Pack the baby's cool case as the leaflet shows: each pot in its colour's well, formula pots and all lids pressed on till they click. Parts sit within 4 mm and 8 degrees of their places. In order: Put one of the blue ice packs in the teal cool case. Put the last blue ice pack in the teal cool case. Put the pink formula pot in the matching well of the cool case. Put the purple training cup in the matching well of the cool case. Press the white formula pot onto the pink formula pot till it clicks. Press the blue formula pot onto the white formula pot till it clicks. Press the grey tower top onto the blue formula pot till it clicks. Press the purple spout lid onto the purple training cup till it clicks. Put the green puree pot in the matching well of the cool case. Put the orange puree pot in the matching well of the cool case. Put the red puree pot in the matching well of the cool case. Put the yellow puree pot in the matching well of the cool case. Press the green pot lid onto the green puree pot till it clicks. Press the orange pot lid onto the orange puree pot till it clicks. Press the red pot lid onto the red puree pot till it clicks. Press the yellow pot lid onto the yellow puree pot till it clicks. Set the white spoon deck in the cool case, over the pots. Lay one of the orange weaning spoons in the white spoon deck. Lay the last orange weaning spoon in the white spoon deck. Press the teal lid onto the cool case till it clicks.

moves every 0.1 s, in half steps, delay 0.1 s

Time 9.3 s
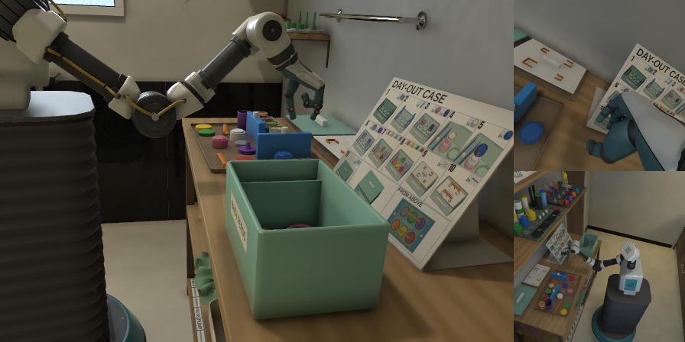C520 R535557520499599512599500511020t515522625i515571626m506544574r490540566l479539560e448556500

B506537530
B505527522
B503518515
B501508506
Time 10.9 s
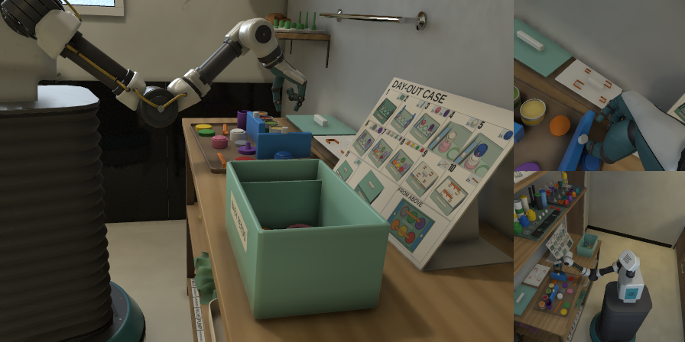C520 R529563555497599511598500521020t515522625i515571626m506544574r490540566l479539560e443559526

R496552499
R496534501
R498516501
hold
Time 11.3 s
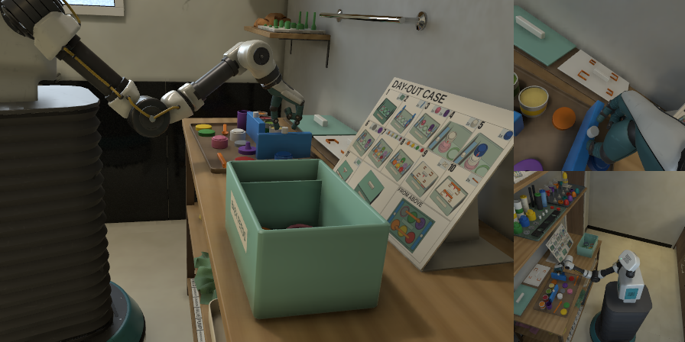C520 R529575555497599512598500521020t515522625i515571626m506544574r490540566l479539560e439564524

hold
Rt500507500i500495500
hold
Rt500506500i500494500
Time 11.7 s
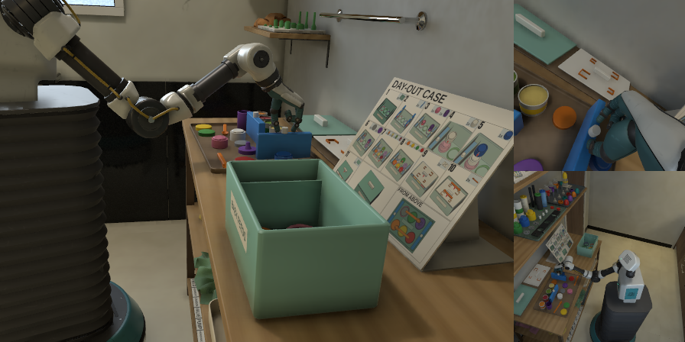C520 R529576555497599512598500521015t515526625i515569626m506544574r490540566l479539560e438565523

Rt500505500i500494500
Rt500505500i500494500
Rt500505500i501494500
Rt500500499i501494500
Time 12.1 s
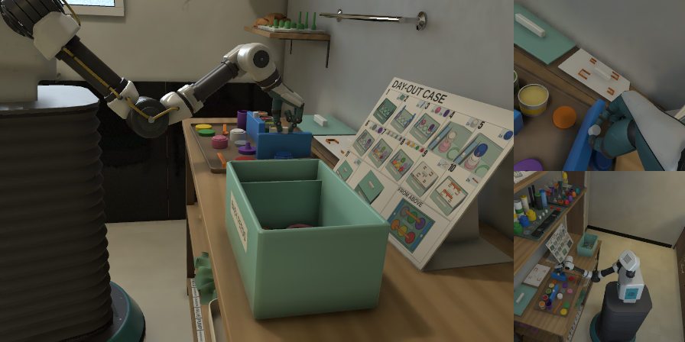C520 R529576555497599512598500521006t515531625i515562626m506544574r490540566l479539560e438565523

Rt500504499i500496499
Rt501510497i501491497m500500498r500500498l500500498
Rt501516495i502487495m500500497r500500497
Rt501517495i502487495m500500497r500500497l501500497
Ri502486495m500500497r500500497
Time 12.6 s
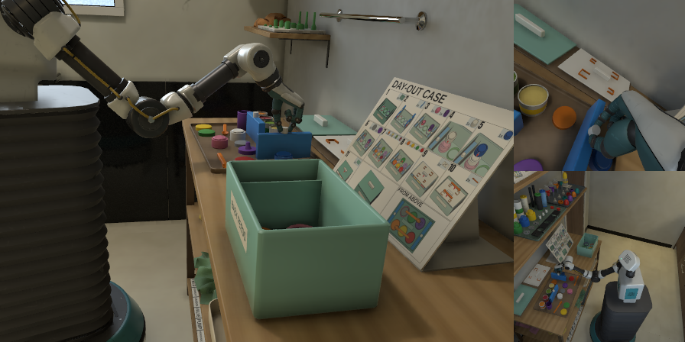C520 R529576555497599512598500521004t515532624i516560626m506544572r490540565l478539558e438565523

Rm500500497r500500497l501501498
Rm500500497r500500497l501501498
Rm500500497r500500497l500500498
Rm500500497r500500497l500500498
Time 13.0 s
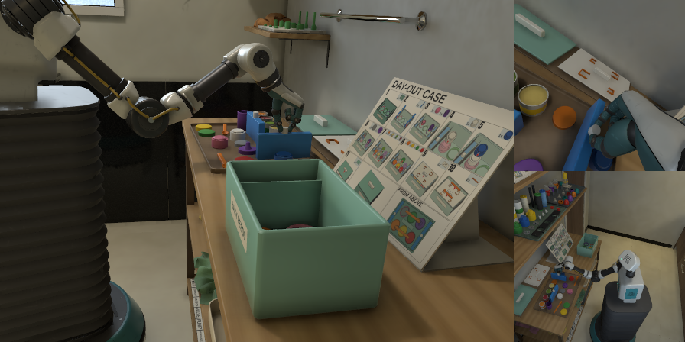C520 R529576555497599512598500521004t515533624i516560625m506544569r490540561l479540555e438565523

hold
Rt502516495m500500497r500501498l500501498
R499494502
hold
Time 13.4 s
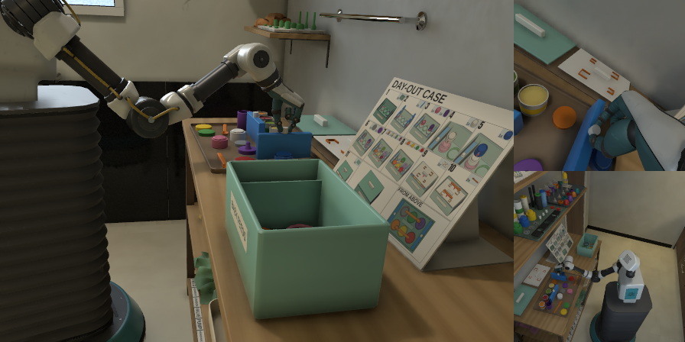C520 R529576555497599512598500521004t515533624i516560625m506544565r490540558l478541553e438565523

Rm500501498r500501499l500501499
hold
hold
R496480501r499501499l500500499
R497462497
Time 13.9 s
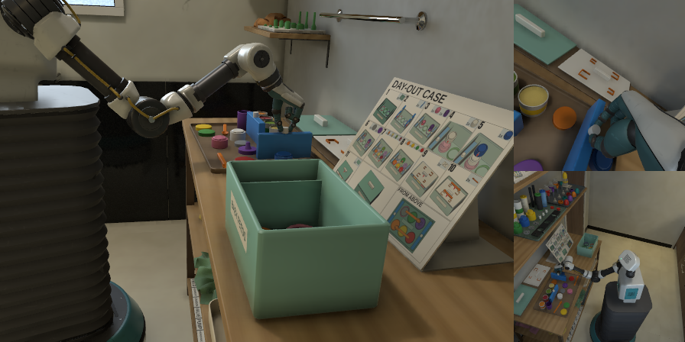C520 R529576555497599512598500521004t515533624i516560626m506545563r490541557l478542551e439565524

R501438481
R503426458500498500500
R508430429500494500500
R509440406500490500500
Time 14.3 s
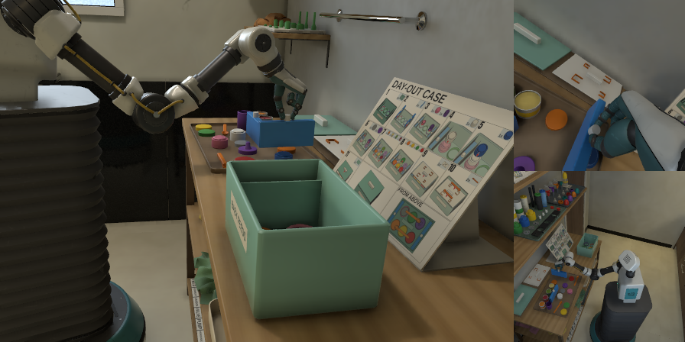C520 R530564549498599512597500522004t515533624i516560626m506545563r490542556l478542551e443561521

R511448395500488500500
R511450395500490500500
R511450395500490500500
R511450395500490500500
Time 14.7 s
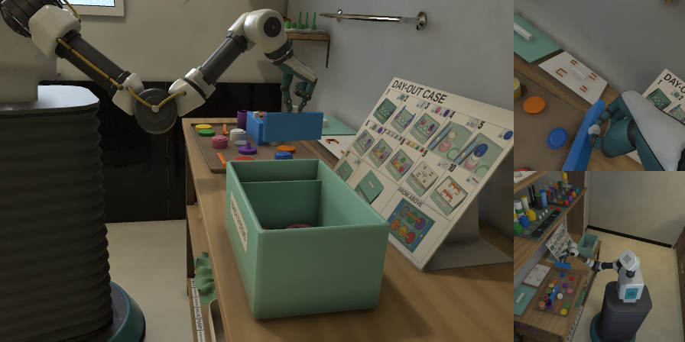C520 R532555528497599511596500530004t515533624i516560626m506545563r490542556l478542551e449556500

R511450395500490500500
R511450395502490499500
R511450397502492499500
R510452400500492500500
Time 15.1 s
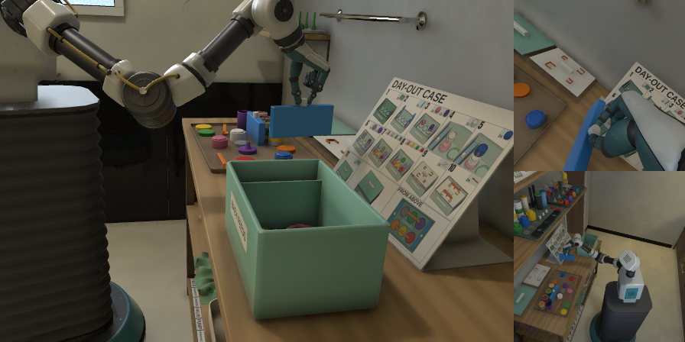C520 R535545505496599511593500537004t515533624i516560626m506545563r490542556l478542551e451545478

R509460419500492500500
R504468441500494500500
R502480468
hold
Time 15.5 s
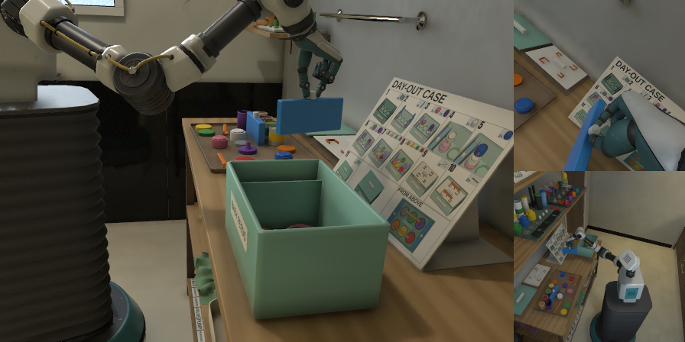C520 R537539490495599511591500541004t515533624i516560626m506545563r490542556l478542551e451535468

R496496501
hold
B500500499
B500500490
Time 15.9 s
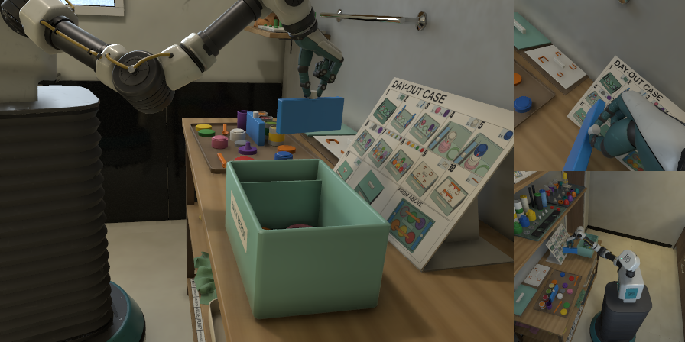C520 R537539489495599511591500541004t515533624i516560626m506545563r490542556l478542551e451534467

B500500473
B500500455
B500500442
B500500437
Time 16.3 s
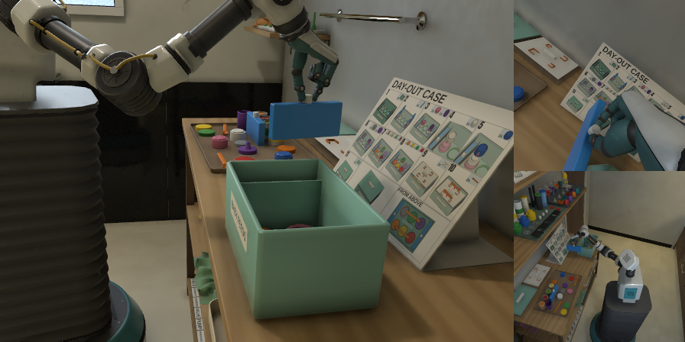C520 R531539473496599511595500532004t515533624i516560626m506545563r490542556l478542551e445534460

B500500442
B500500452
B500500469
hold
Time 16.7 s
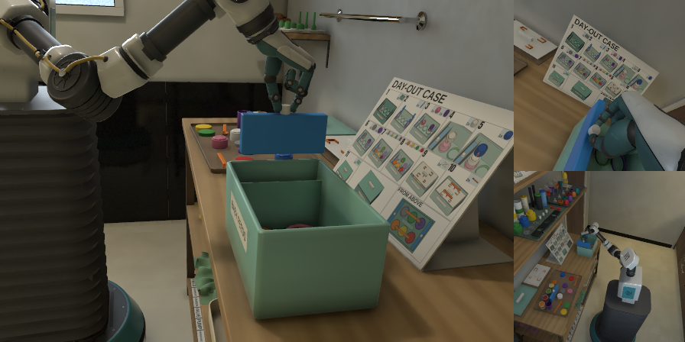C520 R518539445498599512599500517004t515533624i516560626m506545563r490542556l478542551e431534446

R499494502
hold
hold
hold
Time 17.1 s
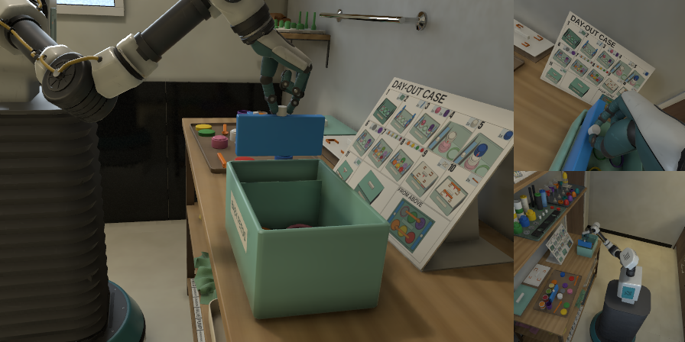C520 R518539444498599512599500516004t515533624i516560626m506545563r490542556l478542551e429534445

R495504491506498500500
R496516485513498501500
R497528488511500501500
R496532499504500501500
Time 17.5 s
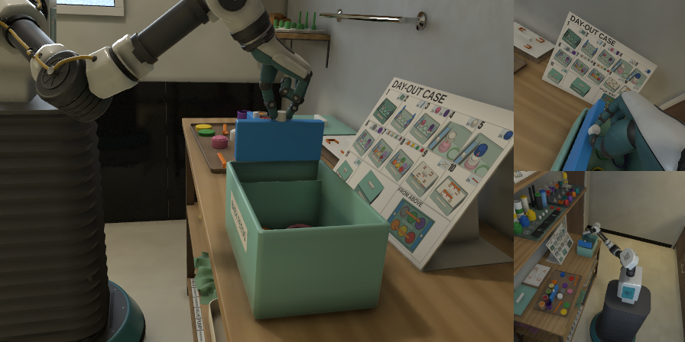C520 R517541442497598517599500517004t515533624i516560626m506545563r490542556l478542551e427533443

R496532509
R495526512
R496524507
R495522504
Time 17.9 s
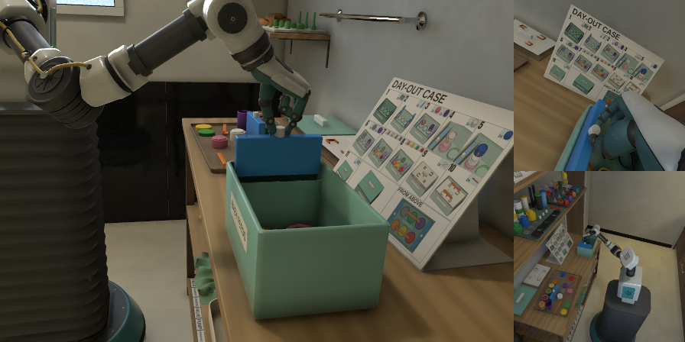C520 R517548443497598518598500517004t515533624i516560626m506545563r490542556l478542551e424536441

R496512501
hold
hold
hold
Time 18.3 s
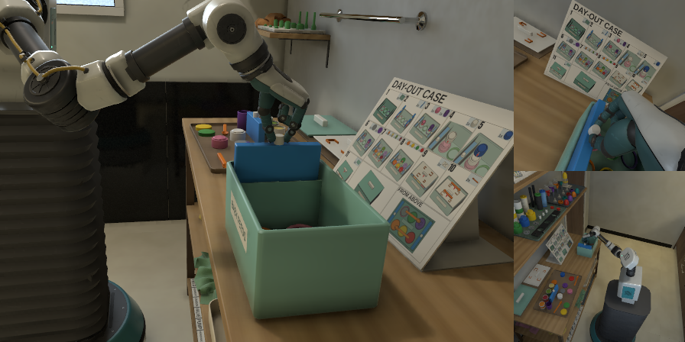C520 R517552443497598518598500517004t515533624i516560626m506545563r490542556l478542551e423537441

R496496501
R496500501
R496524501
R498552501
R498570501498500499500
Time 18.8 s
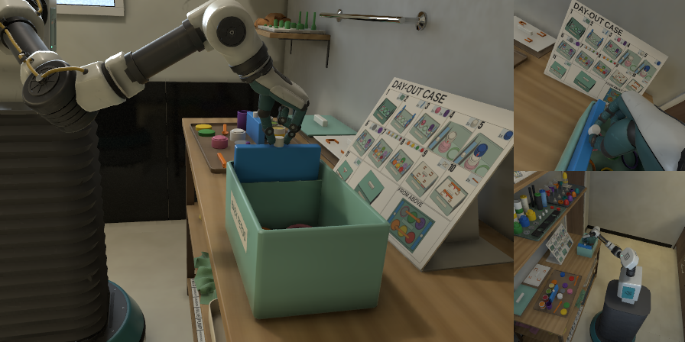C520 R517554443497598518598500517004t515533624i516560626m506545563r490542556l478542551e422537441

R497574503495500497500
R495560505495500497500
R495540505496500499500
R497524505
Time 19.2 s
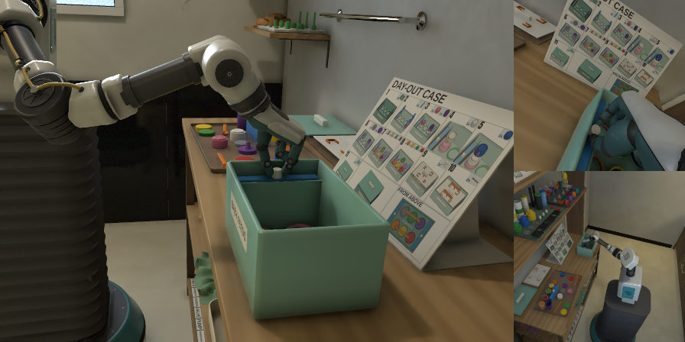C520 R517569443498599516598500517004t515533624i516560626m506545563r490542556l478542551e418543441

R497516503
R496506501
hold
hold
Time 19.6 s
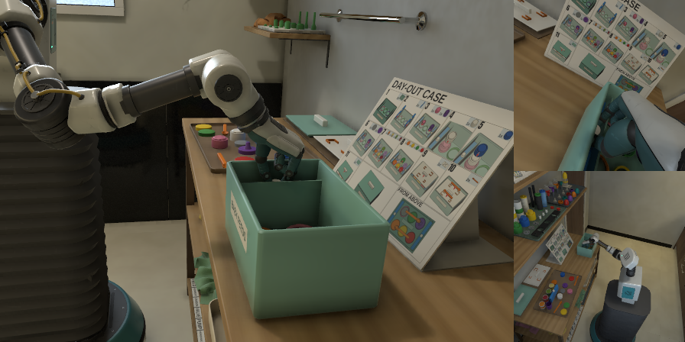C520 R517574444497599515598500517004t515533624i516560626m506545563r490542556l478542551e417545442

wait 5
R496496501t501508498i501493498
Rt501500500i500499500
Rt500498500i500502500
Rt500496500i500504500
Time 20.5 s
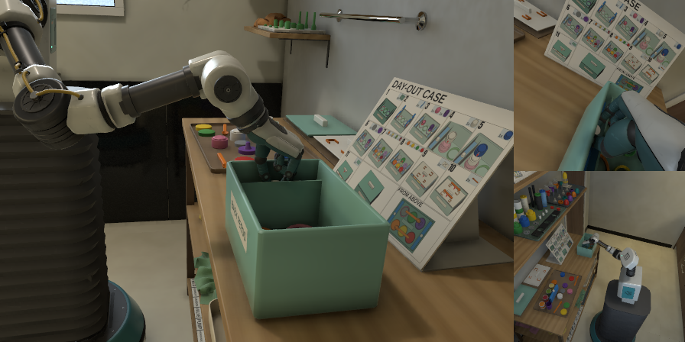C520 R517574444497599515598500517006t515532625i515561626m506545563r490542556l478542551e417545441

Rt500493499i500508499m500500502r500499502l500499501
Rt500494500m500497504r501497503l501497503
Rt500497500i500504500m500499505r500499506l500499504
Rm500499507r500500504l501499503
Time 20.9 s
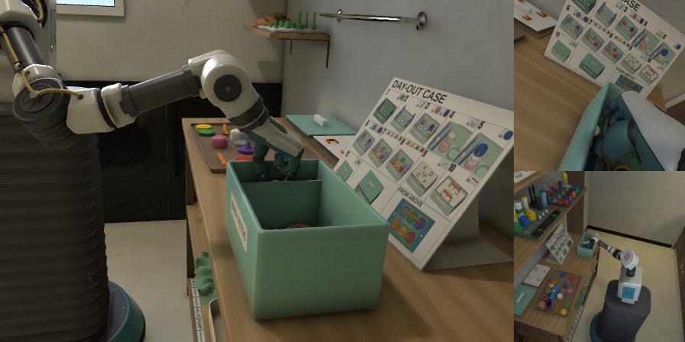C520 R517574443498599515598500517015t515526624i515568625m506544565r490541558l478540552e417545441

Ri500499500m500500506r500500503l501500505
Rm500500502r500500502
Rm500500502r500500502l500500504
Rm500500502r500500502l500500502
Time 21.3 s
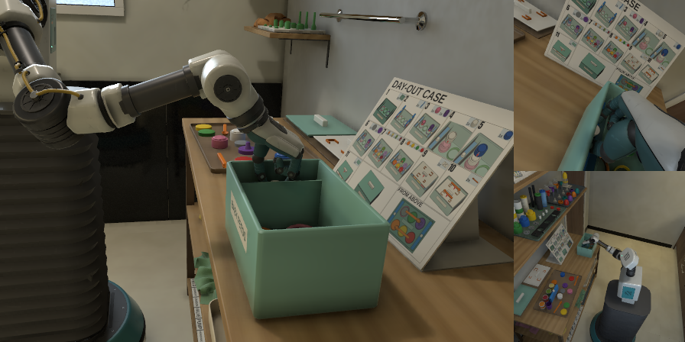C520 R517574443497599515598500517016t515525624i515569625m506543571r490540563l479539558e417545441

Rr500500502
R498478501m500501502r500500502
R498448501
R498416501
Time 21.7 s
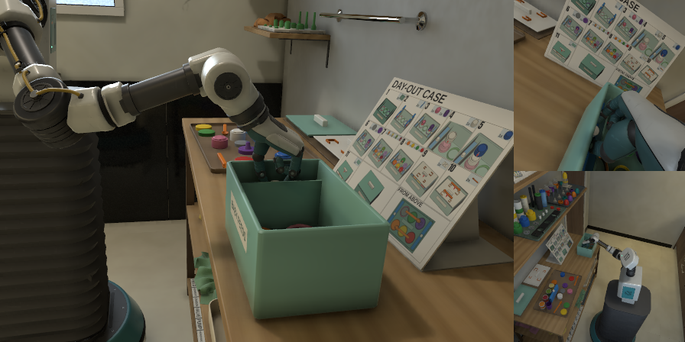C520 R517572443497599515598500517016t515525624i515568625m507544574r490540566l479539560e417545441

R497398503
R495396514499498498500
R497410534498496499500
R496438553496488495500
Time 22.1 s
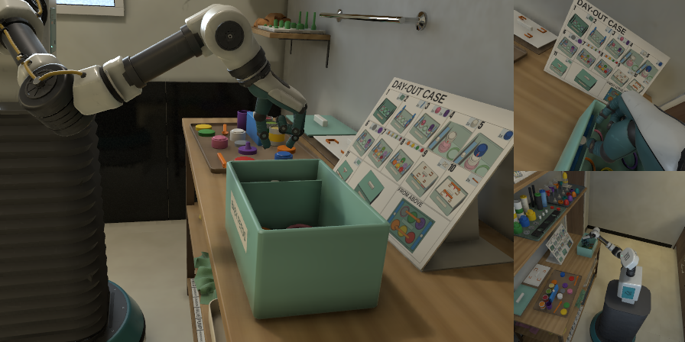C520 R517553445498599514598499518016t515525624i515568625m507544574r490540566l479539560e421539440

R497472571495476491500
R496500582494468487500i499500500
R497512594494466487500
R498514604494464487500t500499500i500501500
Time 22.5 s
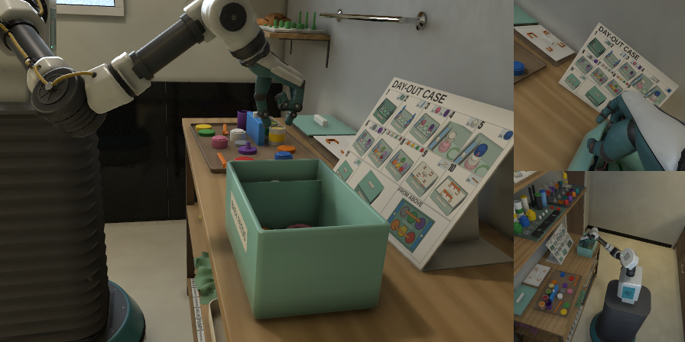C520 R517548460503599510593493535016t515525624i515569625m507544574r490540566l479539560e424540444

R498514606494464487500
R496516607494466485500
R496516605494466485500
R496516605494466485500
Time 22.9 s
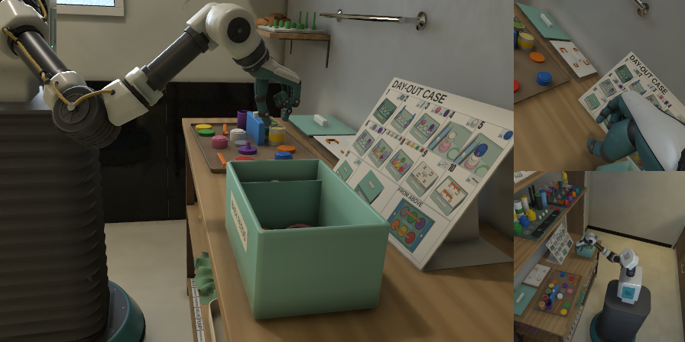C520 R517552482511599507581487558017t515524624i515569625m507544574r490540566l479539560e427550455

R496514607494464487500
R496516607494464487500t500499500i500501500
R496516605494466485500
R496516607494466485500
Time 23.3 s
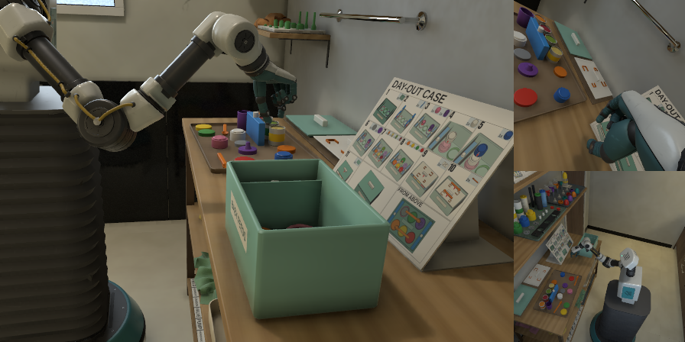C520 R518556503518598507562483577018t515524624i515570625m507544574r490540566l479539560e431558471

R496514605492466486500
R496514605492466488500
R496516605494466487500
R498516604494464485500t500499500
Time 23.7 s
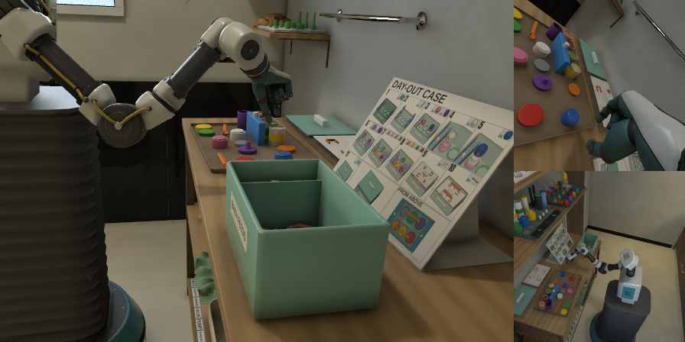C520 R518560525526596507540483590018t515523624i515570625m507544574r490540566l479539560e433562491

R498516604494464485500
R497516601494466487500i500501500
R495516601494468487500
R495512588494472487500
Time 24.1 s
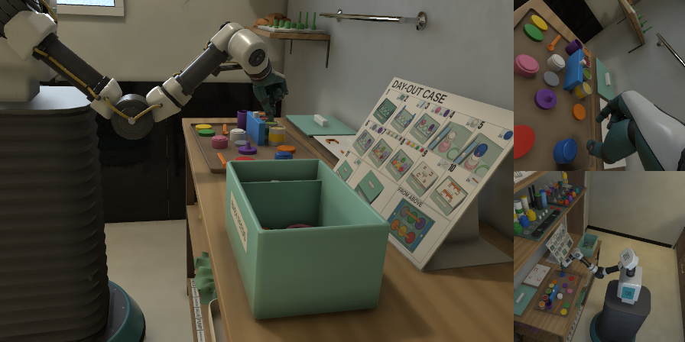C520 R518564547533594511514484598019t515523624i515571625m507544574r490540566l479539560e433561510

R497510571495476489500
R498504546498484492500
hold
hold
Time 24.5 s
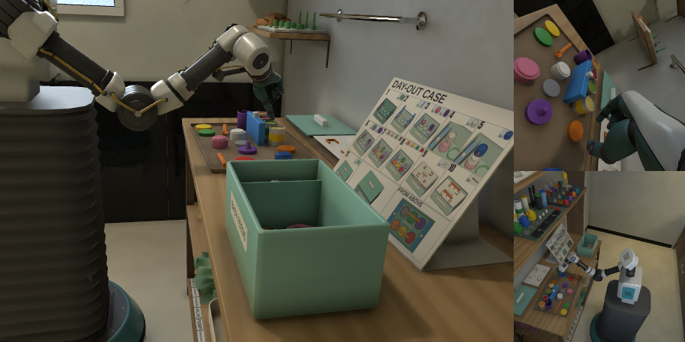C520 R518566559537592513499486599020t515523624i515571625m507544574r490540566l479539560e433559521

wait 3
R498498501
hold
R498498501
hold
hold
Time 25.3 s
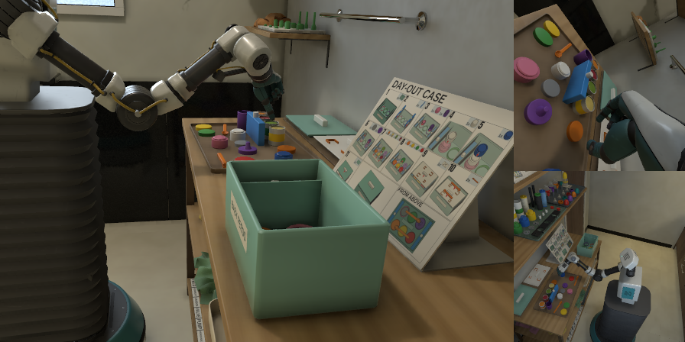C520 R518567559538592514498486599020t515523624i515571625m507544574r490540566l479539560e433559521

B500500501
B500500510
B500500527
B500500545
B500500557
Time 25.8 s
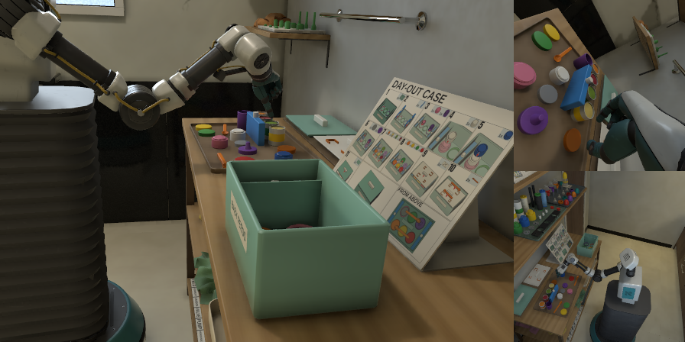C520 R517567568537592516493486599020t515523624i515571625m507544574r490540566l479539560e434559524

B500500560
B500500558
B500500547
B500500531
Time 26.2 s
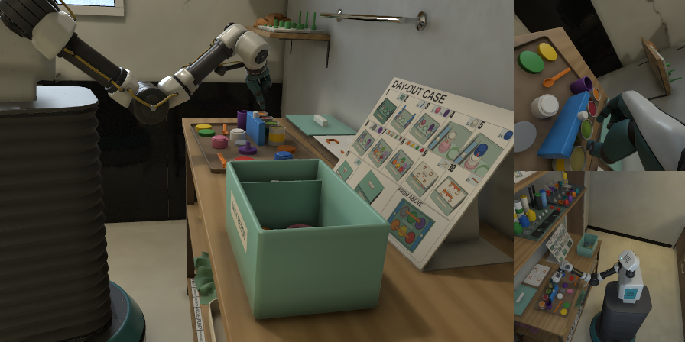C520 R511567592534592521478486597020t515523624i515571625m507544574r490540566l479539560e436559537

hold
hold
hold
hold
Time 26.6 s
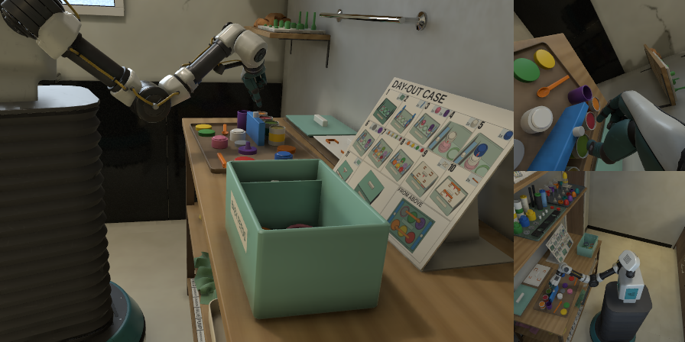C520 R508567600533592523473486595020t515523624i515571625m507544574r490540566l479539560e436559542

hold
R497520505
R496542509
R496548507
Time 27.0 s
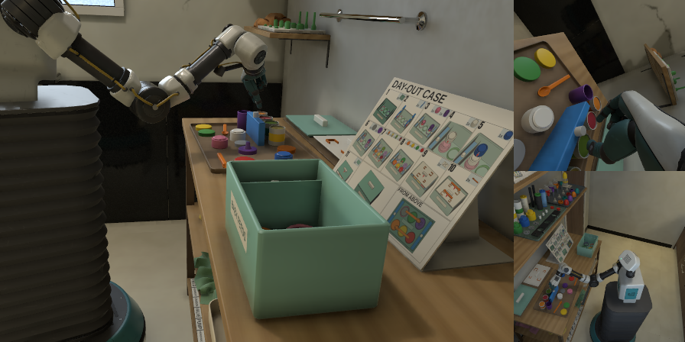C520 R508568601533592523473486595020t515523624i515571625m507544574r490540566l479539560e435559542

R497532503
R498516501
hold
hold
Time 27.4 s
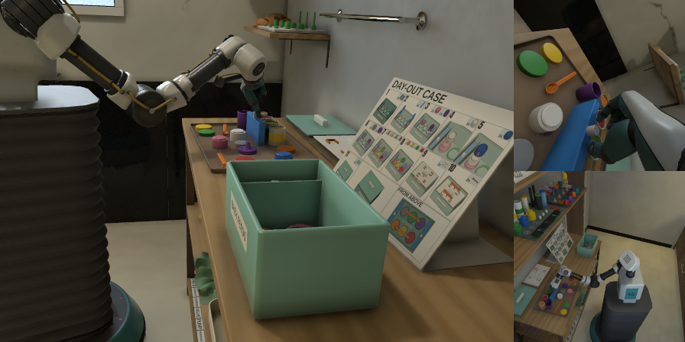C520 R508576601533592523473486595019t514523624i515571625m507544574r490540566l479539560e433561541

Rt501505500i500496500
hold
Rt501505500i500495500
Rt501504500i500495500
